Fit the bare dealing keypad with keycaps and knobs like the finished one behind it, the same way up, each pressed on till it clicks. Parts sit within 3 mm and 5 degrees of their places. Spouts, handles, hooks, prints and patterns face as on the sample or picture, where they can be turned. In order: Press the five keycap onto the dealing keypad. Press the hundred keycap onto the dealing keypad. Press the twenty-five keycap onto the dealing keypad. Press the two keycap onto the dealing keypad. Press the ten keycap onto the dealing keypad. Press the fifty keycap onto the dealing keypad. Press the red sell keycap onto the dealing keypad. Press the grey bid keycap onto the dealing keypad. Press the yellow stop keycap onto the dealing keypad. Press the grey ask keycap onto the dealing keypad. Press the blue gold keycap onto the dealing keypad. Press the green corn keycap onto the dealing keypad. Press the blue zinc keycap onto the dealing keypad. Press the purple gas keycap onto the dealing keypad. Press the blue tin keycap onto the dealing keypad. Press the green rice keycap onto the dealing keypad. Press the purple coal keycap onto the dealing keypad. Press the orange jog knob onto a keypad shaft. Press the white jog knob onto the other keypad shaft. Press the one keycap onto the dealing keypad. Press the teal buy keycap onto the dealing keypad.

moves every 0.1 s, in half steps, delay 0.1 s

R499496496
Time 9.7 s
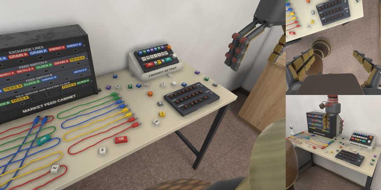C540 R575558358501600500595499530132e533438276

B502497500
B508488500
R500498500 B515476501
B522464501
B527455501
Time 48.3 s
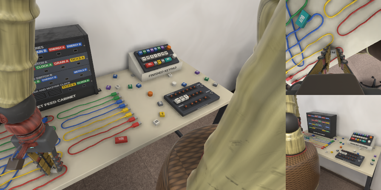C540 R426635316500600500600500502022e480475306

R553444534500478500500
R577448553499468499500
R594460564499460499500
R600472570501456499500
R600476570501456499500
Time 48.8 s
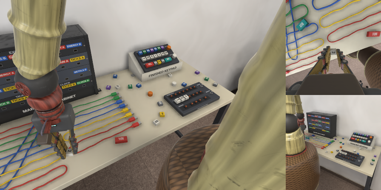C540 R441623327499600499597501525022e494464311

R603480570501454499500
R603482570501454499500
R605486570503454497500
R604488572503454497500
R604490572501454499500
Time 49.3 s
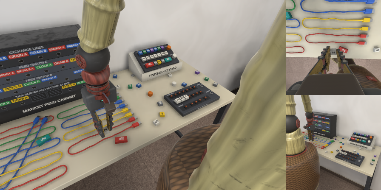C540 R468618346499600499579501562022e511457320

R603490573501454499500
R605492573501454499500
R605492573503454497500
R605494573504456499500
R604496572504456499500
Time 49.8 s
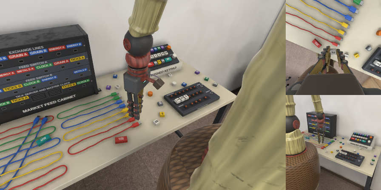C540 R495616365499600499546502589022e526454329

R604498572503454497500
R605498573503454497500
R604500574501454499500
R605502573501454499500
R605504573503454497500
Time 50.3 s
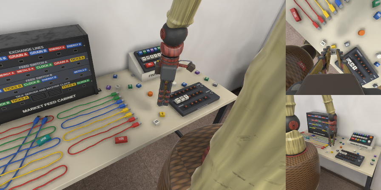C540 R522616385499600499506501600022e539455338

R605504573503454497500
R604506574503454497500
R603512573503456497500
R596518566501458499500
R582520557501464499500
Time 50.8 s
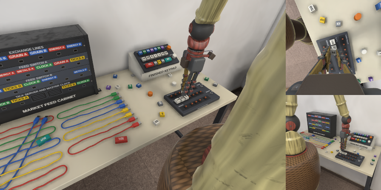C540 R549619404499600499465500594022e552460350

R555522539503476497500
R528520520503486497500
R510510507
hold
hold
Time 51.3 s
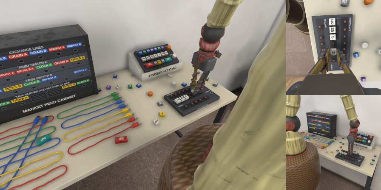C540 R562624413500600500447500585022e559466358

hold
R500498500
hold
hold
R499498499
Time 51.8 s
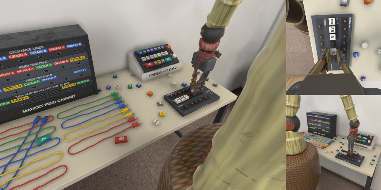C540 R562624413500600500447500585022e559466358

hold
R499496499
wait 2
R500500497
R500506497
R500510497
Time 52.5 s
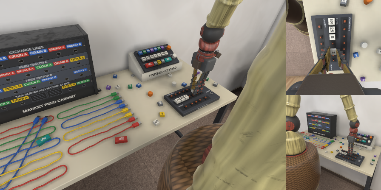C540 R562625413500600500447500585022e559466358

R500510497
R500510497
R500510497
R500512497
R500514494
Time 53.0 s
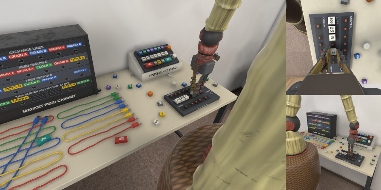C540 R562628413500600500447500585022e559468360

R500518494
R499522493
R500526492
R500526492497500500500
hold
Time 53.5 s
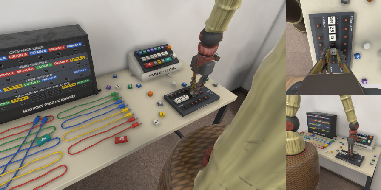C540 R562628413500600501447499585022e559469361

hold
R500512492
R500498492
R500490492
R500482494
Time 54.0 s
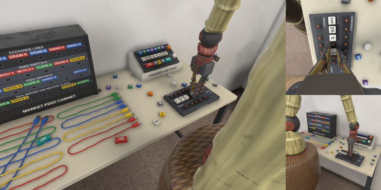C540 R562629413500600499447501585022e559469361

R500480494
R500484494
hold
hold
hold
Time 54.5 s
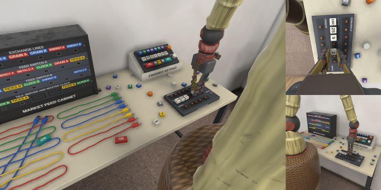C540 R562626412500600499447501585021e559467359

R499498501
R500500503
R500506503
R500512500
R499516499
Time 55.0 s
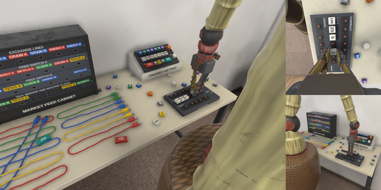C540 R562627413500600499447501585021e559468360

R499516496
R500518494
R499524493
R500526492
hold
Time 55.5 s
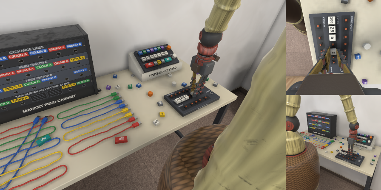C540 R562629413501600500447500585021e559469361

hold
R499512490
R499498490
R499486493
R499478493
R500474494
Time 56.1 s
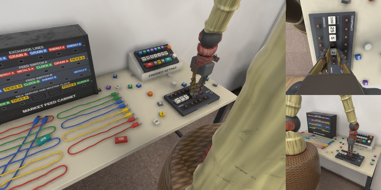C540 R562629413501600500447501585022e559469360

R501474499
hold
hold
hold
R499488499
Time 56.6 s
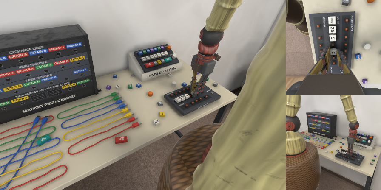C540 R562627412500600499447501585022e559467359

hold
hold
R499490499
R499494501501500501500
R499498501
R499500501
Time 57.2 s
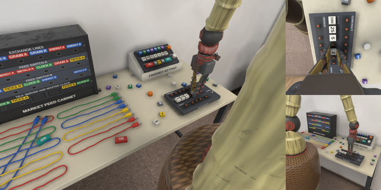C540 R562627413500600500447500585022e559468359

R500498500
R500496500
R499486499
R497488497
hold
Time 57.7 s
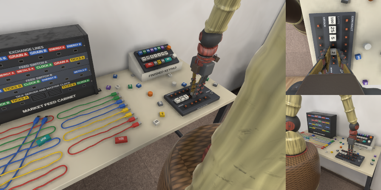C540 R562629413500600500447500585022e559469361

hold
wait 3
R500488497
R499488496
hold
hold
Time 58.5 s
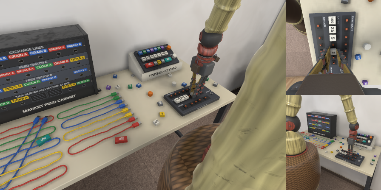C540 R562629413500600500447500585022e559469360

R500488497
hold
R500490497
R499492499
R499494499
R499494499
hold
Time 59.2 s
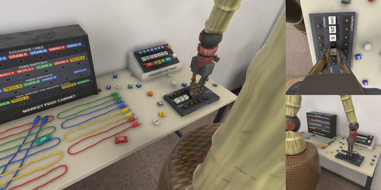C540 R562629413500600500447500585022e559469361

hold
R499502499500500500510
hold
hold
R500500497
hold
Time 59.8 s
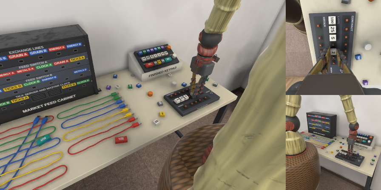C540 R562629413500600500447500585022e559469361

hold
hold
R499494496
R499484496
R494470497500502500497
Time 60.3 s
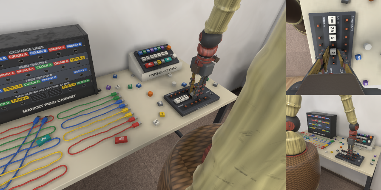C540 R562630413500600500447500585032e559469361

R467458504500512500500
R433452509500526500500
R402460515500538500500
R385472517500544500500
R378484519499546501500
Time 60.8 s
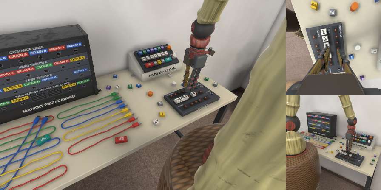C540 R550620415500600501462500593029e552464356

R377486520499548501500
R378490519500548503500
R377494517500548503500
R377498517500550503500
R377500520501550501500
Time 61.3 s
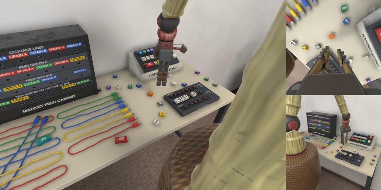C540 R517618420501600500505500600029e535466358

R378504519501548501500
R378506519500548503500
R380512520500548503500
R382516520500546503500
R394524517500542503500
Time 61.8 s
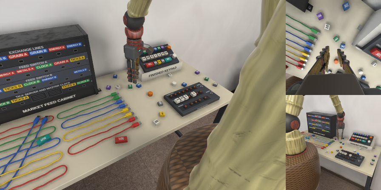C540 R484620426501600500548499588029e518474361

R412530513500536503500
R443530508500524503500
R473524504501514501500
R494512500
R501502499
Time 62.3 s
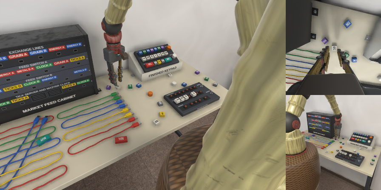C540 R463627429501600500570499571029e506485365

hold
hold
hold
hold
R503498500
R504496501
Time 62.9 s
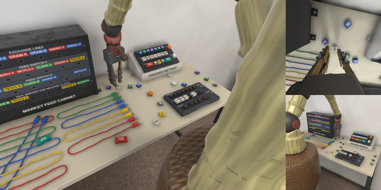C540 R463628429500600500571499571029e506485366

R506496500
hold
hold
R501496499
R503502500
R504514504499502501500
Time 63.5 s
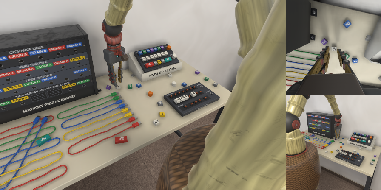C540 R464628430500600500571499571029e506485366

R504522504
R504526501
R503522500500500500491
R504516499
R504508499501500501487
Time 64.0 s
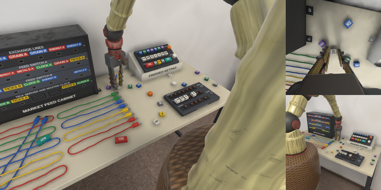C540 R464634431500600499571500570029e505490368

hold
hold
hold
hold
hold
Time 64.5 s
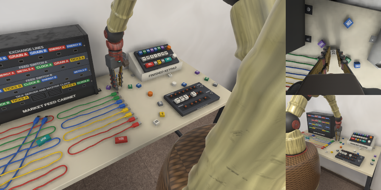C540 R464635431500600500571500570021e505490369

R501488499
R501474499
R518454496500508500500
R548438492499524499500
R584434488499540499500
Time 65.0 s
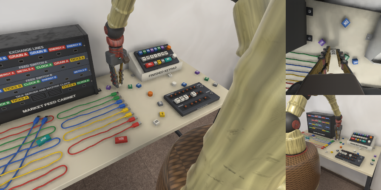C540 R466629430500600500574500567021e506487367

R610446484499552499500
R625462481499560499500
R627472481499564499500
R630478481499564499500
R630482481500566497500
